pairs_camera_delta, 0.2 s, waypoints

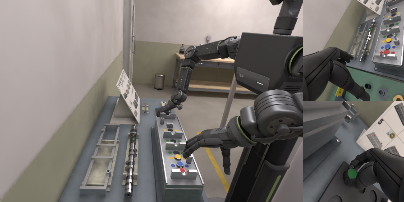R 73 130 1168, -8 92 39, -100 -6 -7, 23, tips 12 21 105, 20 55 106, 6 58 106, -8 34 55, -18 33 50. L 143 152 444, -8 92 39, 79 30 -54, 81, tips 13 10 103, 18 -89 104, 3 -90 105, -11 -90 102, -24 -88 86. Base. Camera 1454, 8 -91 -40

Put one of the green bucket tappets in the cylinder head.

R: position x=+0 y=+0 z=+0 grip=-14 thumb thumb_x=+1 thumb_y=+7 thumb_z=-2 index index_x=-1 index_y=-2 index_z=-1 middle middle_x=+0 middle_y=-2 middle_z=-1 ring ring_x=+0 ring_y=+0 ring_z=-1 little little_x=+0 little_y=+0 little_z=-1 | L: position x=+0 y=+0 z=+0 | base forward=+0 left=+0 turn_left=+0.0
